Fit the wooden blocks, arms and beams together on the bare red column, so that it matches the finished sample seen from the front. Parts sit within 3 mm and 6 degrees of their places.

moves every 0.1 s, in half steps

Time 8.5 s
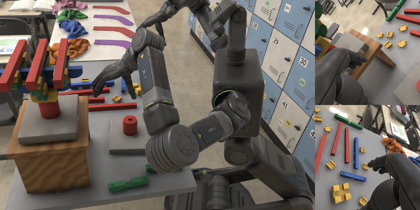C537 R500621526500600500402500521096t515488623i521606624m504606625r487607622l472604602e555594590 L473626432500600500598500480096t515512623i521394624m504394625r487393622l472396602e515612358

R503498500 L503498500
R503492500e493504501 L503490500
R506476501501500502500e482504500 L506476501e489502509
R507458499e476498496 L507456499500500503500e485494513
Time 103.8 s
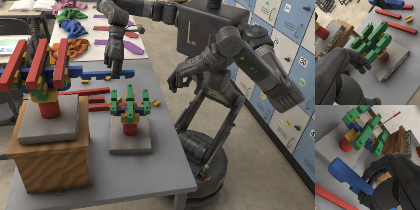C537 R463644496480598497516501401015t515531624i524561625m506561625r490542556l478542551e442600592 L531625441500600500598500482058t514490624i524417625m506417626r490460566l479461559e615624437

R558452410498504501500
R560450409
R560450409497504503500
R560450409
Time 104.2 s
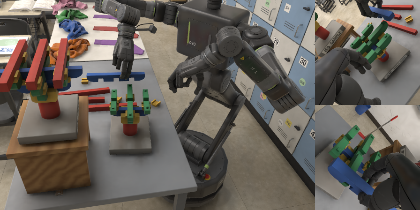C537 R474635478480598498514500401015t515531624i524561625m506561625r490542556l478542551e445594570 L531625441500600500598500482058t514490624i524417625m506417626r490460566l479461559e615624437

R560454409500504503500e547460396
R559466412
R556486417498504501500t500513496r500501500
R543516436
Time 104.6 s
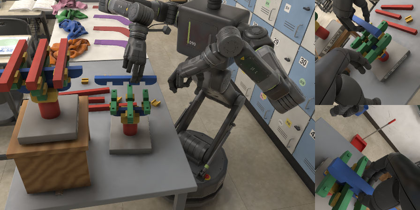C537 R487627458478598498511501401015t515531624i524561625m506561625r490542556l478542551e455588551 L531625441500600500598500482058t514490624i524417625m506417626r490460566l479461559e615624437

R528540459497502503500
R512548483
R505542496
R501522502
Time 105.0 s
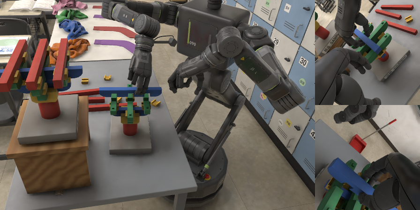C537 R491635452477597498510500400015t515531624i524561625m506561625r490543556l478542551e457592545 L531625441500600500598500482058t514490624i524417625m506417626r490460566l479461559e615624437

R500508503
hold
hold
hold
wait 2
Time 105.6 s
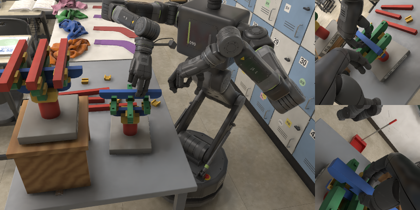C537 R491637452477597497510500401015t515531624i524561625m506561625r490543556l478542551e457593545 L531625441500600500598501482058t514490624i524417625m506417626r490460566l479461559e615624437

R498498507500502500500 L498498504
L497498505
hold
R498496504
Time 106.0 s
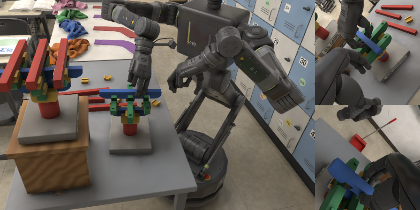C537 R490637453477597498509500400015t515531624i524561625m506561625r490543556l478542551e457593545 L531625441500600500598500482058t514490624i524417625m506417626r490460566l479461559e615624437

hold
hold
R500504503
R498510504499498498500
R498512504
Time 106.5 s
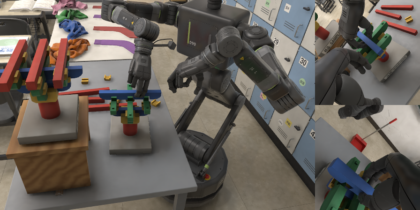C537 R490638453478597497510499400015t515531624i524561625m506561625r490543556l478542551e457594545 L531625441500600500598501482058t514490624i524417625m506417626r490460566l479461559e615624437

R497508503
R500510503
R501514502e500502500
R503516503
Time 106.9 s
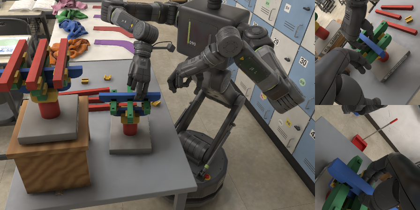C537 R490641453478598497510499401015t515531624i524561625m506561625r490543556l478542551e456595546 L531625441500600500598501482058t514490624i524417625m506417626r490460566l479461559e615624437

R500514503
R500512503
R498506501
hold
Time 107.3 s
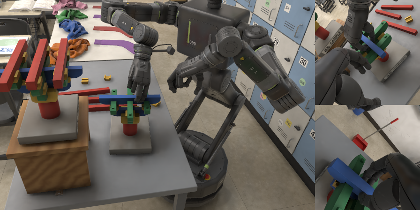C537 R490643453478598497510499401015t515531624i524561625m506561625r490543556l478542551e456596545 L531625441500600500598500482058t514490624i524417625m506417626r490460566l479461559e615624437

hold
R501498504
R502498506
R499498506
hold
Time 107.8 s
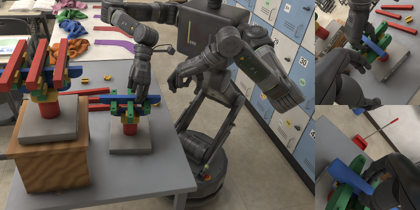C537 R490644453478598497510499401015t514531624i524561625m506561625r490543556l478542551e456596546 L531625441500600500598501482058t514490624i524417625m506417626r490460566l479461559e615624437

hold
R498498501
hold
R500498500
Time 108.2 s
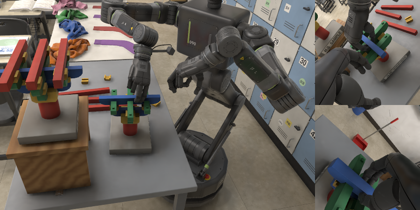C537 R490644453478598497510499401015t514531624i524561625m506561625r490543556l478542551e456596546 L531625441500600500598501482058t514490624i524417625m506417626r490460566l479461559e615624437

hold
R503498503
hold
R501498504
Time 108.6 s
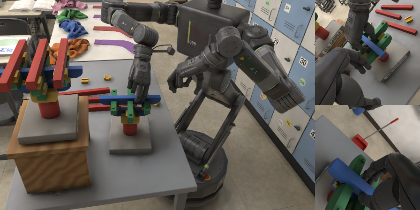C537 R490644453478598497510499401015t514531624i524561625m506561625r490543556l478542551e456596545 L531625441500600500598501482058t514490624i524417625m506417626r490460566l479461559e615624437

R498500504
R498504501
R498506501
hold
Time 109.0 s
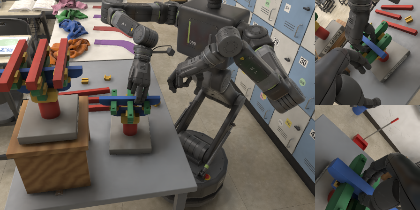C537 R490645453478598497510499401015t515530624i524561625m506561625r490543556l478542551e456597545 L531625441500600500598501482058t514490624i524417625m506417626r490460566l479461559e615624437

R501500502
hold
R501500502
hold
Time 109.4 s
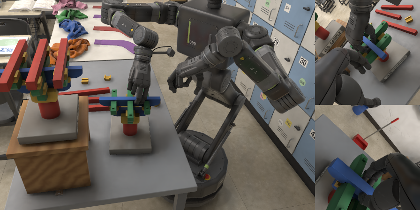C537 R490645452478598497510499401015t515530624i524561625m506561625r490543556l478542551e456597545 L531625441500600500598501482058t514490624i524417625m506417626r490460566l479461559e615624437

R498498504
R498498507
hold
hold
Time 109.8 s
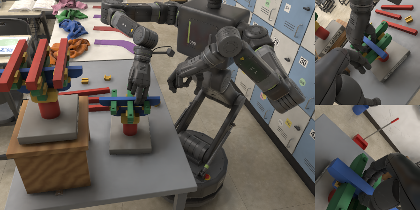C537 R490645453478598497510499401015t514531624i524561625m506561625r490543556l478542551e456597546 L531625441500600500598501482058t514490624i524417625m506417626r490460566l479461559e615624437

R500500503
R501502502
hold
R500502503
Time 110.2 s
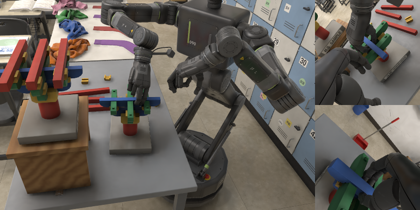C537 R490646453478598497510499401015t514531624i524561625m506561625r490543556l478542551e456597545 L531625441500600500598501482058t514490624i524417625m506417626r490460566l479461559e615624437

hold
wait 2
R500498503t501511497i499496499m500495498
R500500503t500504499i500499499m500498499
Rt500499500i500501500m500501500
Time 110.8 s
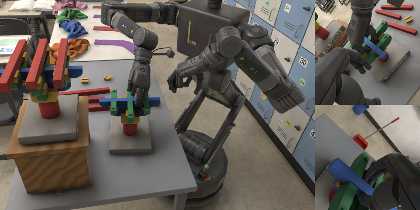C537 R490647453478598497510499401017t514530624i524562625m506562625r490543556l478542551e456598545 L531625441500600500598501482058t514490624i524417625m506417626r490460566l479461559e615624437

R500500503t500498500i500501500m500501500
Rt500498500i500502500m500502500
R500494503t500498500i500502500m500502500
R500480503t500495500i500506500m500507500r500499501l500499501
R498462507t500489501i500512501m500512500r500500503l500500503
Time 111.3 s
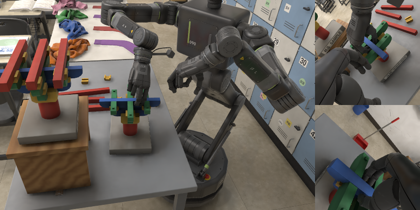C537 R490646453478598497510499401023t514527624i524565625m506565626r490543556l478542551e456598545 L531625441500600500598501482058t514490624i524417625m506417626r490460566l479461559e615624437

R487448519499500498500t500484501i500516501m500517500r500499504l500499503
R474446537501500494500i500514500m500514500r500497505l501498506 L498498507
R453462562501500492500t501492500i500509500r500498506e465486568 L487502519499502498500
R437486584502500490500l500500503 L471508534499504498500
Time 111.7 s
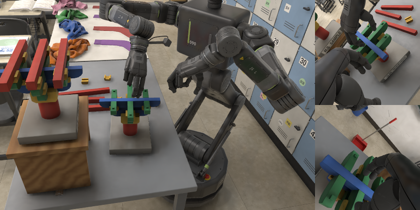C537 R486637458481598497510499401055t514512625i524581625m506582626r490540562l479539557e452594552 L530626442500600500598500482058t514490624i524417625m506417626r490460566l479461559e614624437

R426510595501498489500r500501503l500500502 L454516551499506498500
R424522597501498489500r500500502 L441522564500506500500
R424528597501498489500 L430528576500506500500
R427528597504500489500l500500501e475528614 L424530584500508500500
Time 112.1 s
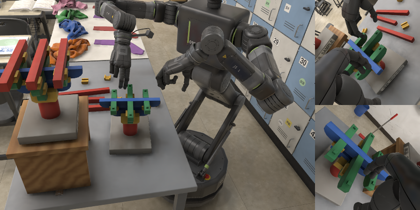C537 R472640476488599497511499401057t515511625i524583626m506583626r490540566l478539559e444599574 L520630453500600500597500478058t514490624i524417625m506417626r490460566l479461559e605626437

R427528597503500487500e483524615 L419532588498508501500e421512511
R427528597503500487500 L418530589500508503500e419510515
R427528597501498489500 L419530588501508502500
R427528597502498490500 L421532589500508500500
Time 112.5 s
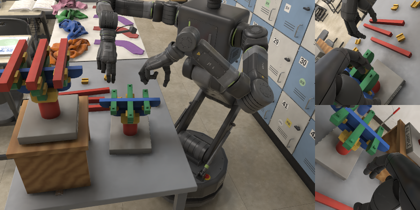C537 R459645492495600498511499401057t515511625i524583626m506583626r490540566l478540559e442604596 L506635467500600500596500473058t514490624i524417625m506417626r490460566l479461560e589628440

R427528594502498490500 L419534588500508500500
R427528594504500489500 L419532588498508501500
R426528595503500487500 L421532586501508502500
R428528596503500487500 L422532585500508503500
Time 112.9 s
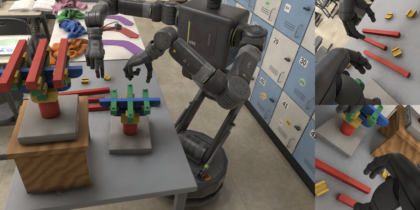C537 R443652513503600500512499401057t515511625i524583626m506583626r490540566l478540559e445609614 L487643486501600500594499467058t514490624i524417625m506417626r490460566l479461560e572630447

R429528593501500489500 L422532585501508502500
R430528594502498490500 L422534588501508502500
R427528594502498490500 L424540584501508502500
R429528593502498490500 L429552580498508501500e438498554
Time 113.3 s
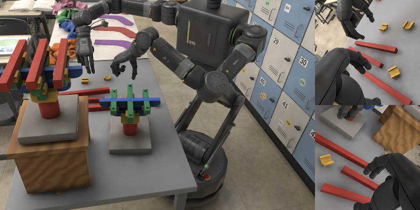C537 R429658531510599500513499401057t515511625i524583626m506583626r490540566l478540559e449611625 L472650503501600500592499462058t514490624i524417625m506417626r490460566l479461560e557632458

R432540590504500489500 L440572565498508501500e455486537
R437550584504500489500 L454588551500508503500e471480521
R453564565502500490500 L473596527500506503500e488488507
R467570545501498492500e495508491 L490594513501506502500e496494501
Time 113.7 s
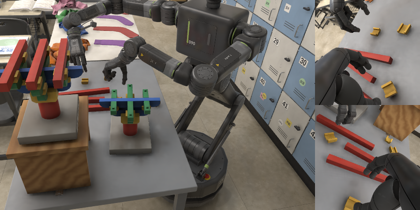C537 R417667547518598502513500401057t515511625i524583626m506583626r490540566l478540559e451612629 L462666514501600499590499457058t514490624i524417625m506417626r490460566l479461560e550629463

R484568524 L498578501e500496497
R492554509502500499500 L503560497501502502500e502496499
R500532503 L503534497e500496500
hold
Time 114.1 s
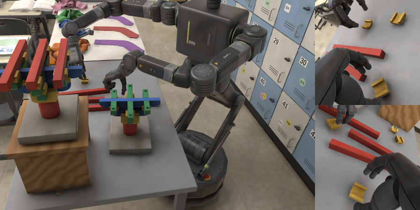C537 R415678550521598503513500401057t515511625i524583626m506583626r490540566l478540559e450613626 L461678514501600500590499455058t514490624i524417625m506417626r490460566l479461560e550628463

R503498500500500500500
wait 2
R503498500
hold
R506498498 L506498498
hold
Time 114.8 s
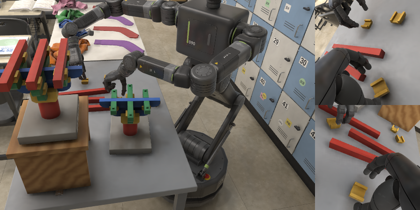C537 R415679550521598503513500401057t515511625i524583626m506583626r490540566l478540559e450614626 L461679514500600500590500455058t514490624i524417625m506417626r490460566l479461560e550628462

hold
L503496500
hold
hold
L503520500t501495500i500504500m501505500
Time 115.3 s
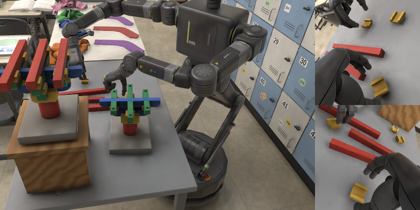C537 R415679550521598503513500401057t515511625i524583626m506583626r490540566l478540559e450614626 L461679513500600500590500455058t514490624i524417625m506417626r490460566l479461560e551628462

L503540500t501489500i500510500m501510500
L503550500t500488500i500512500m500512500
L502540499t500489500i500512500m500513500
L503524500t500491500i500505500m500506500
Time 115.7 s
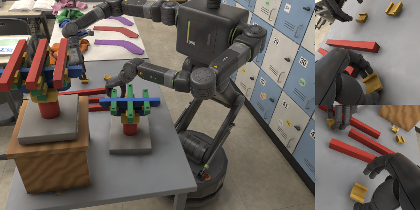C537 R415679550521598503513500401057t515511625i524583626m506583626r490540566l478540559e450614626 L462688513500600500590500455032t515478624i524430626m506431626r490460566l479461560e551633464

L503506500t500498500i500505500m500505500
L503480500i500502500m500502499
L503458500500498500500t501493498i499504499m500505498r500500498l500500498
L502430499500494500500t501486497i499505498m500506497r500500497l501500497
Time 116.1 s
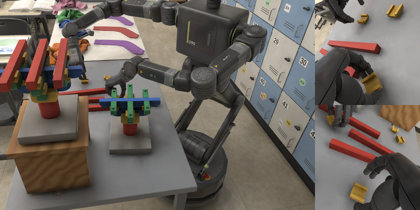C537 R415679550521598503513500401057t515511625i524583626m506583626r490540566l478540559e450614626 L462684513500600500590500456031t515478624i523432625m507432625r490460565l478461559e551632463

L502412499500488500500e494452489
L503394497500482500500t501485497i500508499m499508498r500500497l501499497e493438488
L507382496500480500500r500500497e495432488
L517378483500478500500l500500498e505430481
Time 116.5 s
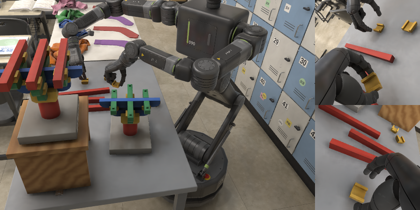C537 R415679550521598503513500401057t515511625i524583626m506583626r490540566l478540559e450614626 L462664513500600500594500467029t515477624i524432626m506433626r490460561l479460555e550622461

L529384466500478500500i499507498r500500497l500500498e517432473
L545402442500478500500
L557418427500478500500r500499497l500499498
L566436414500478500500
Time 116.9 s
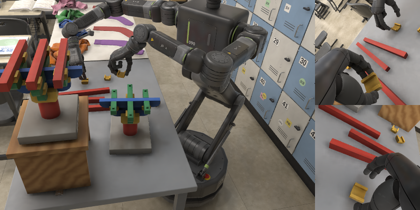C537 R415679550521598503513500401057t515511625i524583626m506583626r490540566l478540559e450614626 L470646501500600500598500481029t515477624i524432625m506433626r490459558l479460553e557611453

L571448407500478500500
L573454406500478500500r500499498l500499498
L573456406502478499500e584476457
L571458407500480497500
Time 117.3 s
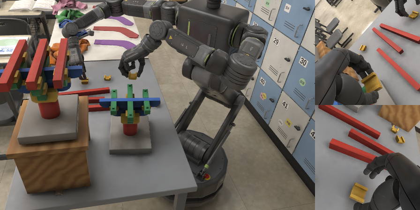C537 R415679550521598503513500401057t515511625i524583626m506583626r490540566l478540559e450614626 L482638485499600500600501494029t515477624i524432625m506433626r490458556l478459551e573607443

L569464411499480498500r499499499
R503498500 L561480421499482498500
L552500434500484500500
L532518458502488499500
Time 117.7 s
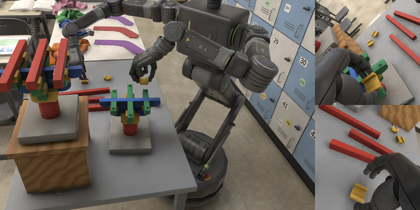C537 R415679550521598503513500401057t515511625i524583626m506583626r490540566l478540559e450614626 L495634469500600500600500508029t515477624i524432625m506433626r490458556l478459551e587605438

L518528478
L508522494
L504510499
hold
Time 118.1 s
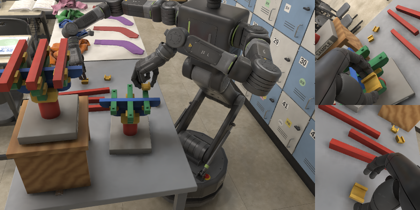C537 R415679550521598503513500401057t515511625i524583626m506583626r490540566l478540559e450614626 L496638467500600500600500509029t515477624i524432625m506433626r490458556l478459551e590608437

hold
hold
L503500500497504500500
L501502502497508500500
L501504502
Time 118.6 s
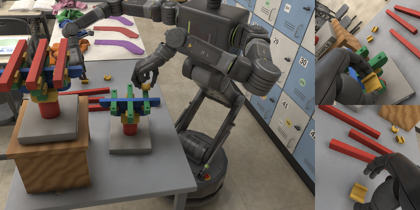C537 R415679550521598503513500401057t515511625i524583626m506583626r490540566l478540559e450614626 L496639467501600499600500506029t515477624i524432625m506433626r490458556l478459551e590608437

L503504500
L503506500
L503506500
L503506500
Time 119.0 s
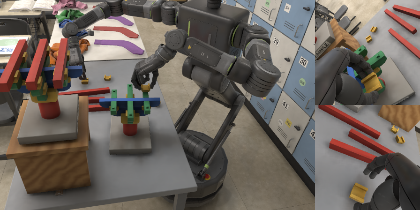C537 R415679550521598503513500401057t515511625i524583626m506583626r490540566l478540559e450614626 L496640467500600499600500506029t515477624i524432625m506433626r490458556l478459551e590609437

hold
Lt500485496r500499500
hold
hold
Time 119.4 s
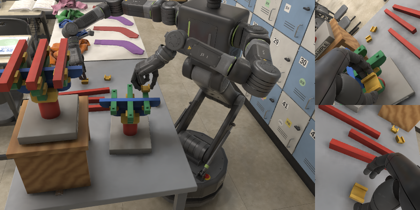C537 R415679550521598503513500401057t515511625i524583626m506583626r490540566l478540559e450614626 L496640467500600499600500506029t514477624i524432625m506433626r490457556l478459551e590609437

R503518500t500505500i500495500m500494500 Lt500493499i499503500m500504499
R503540500t500511500i500489500m500489500 L503500500t501500500i500499500m500501500r500501500
R504550499t500511500i500489500m500488500 Lt501501500m500499500
R502540499t500511500i500487500m500488500 L502502499t501501500i500498500m500498500
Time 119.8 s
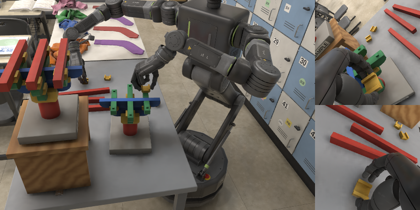C537 R415686550521598503513500401037t515520625i524573626m506572626r490540566l478540559e450615625 L496641467500600499600500506033t515479624i524431626m506432626r490458556l478459551e590609437

R503522500t500509500i500494500m500494500 L503498500t500502500i500498500m500498500
R503508500t500504500i500495500m500495500 L503494500t500502500i500497500m500497500
Rt500503499i500498499m500498499 L504480502t500508500i500492500m500490499r500500503l500500502
Rt500508498i499495499m500495498r500500498l501500498 L505468503t500511500i500488500m500486499r500501504l500501503
